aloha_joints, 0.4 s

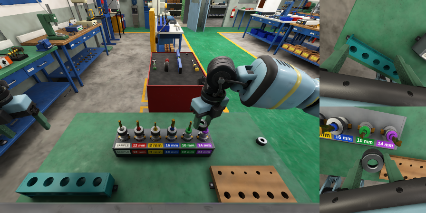R joints 96 40 -83 112 -89 96 -130, 401 -159 235, 1 1 -100, 38 -92 -1, 42. L joints 88 81 -70 114 -87 101 -127, 352 440 260, 1 1 -100, 35 -94 0, 90. Torso joints 519. Base. Head 0 42. Camera 93 0 600, 74 0 -67, 0 -100 0
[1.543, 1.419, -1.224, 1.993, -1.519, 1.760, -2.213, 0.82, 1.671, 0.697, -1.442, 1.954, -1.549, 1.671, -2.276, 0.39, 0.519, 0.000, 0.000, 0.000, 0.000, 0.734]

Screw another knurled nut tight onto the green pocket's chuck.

[1.544, 1.420, -1.224, 1.994, -1.518, 1.760, -2.213, 0.82, 1.665, 0.574, -1.450, 1.778, -1.578, 1.665, -2.637, 0.30, 0.519, 0.000, 0.000, 0.000, 0.001, 0.735]
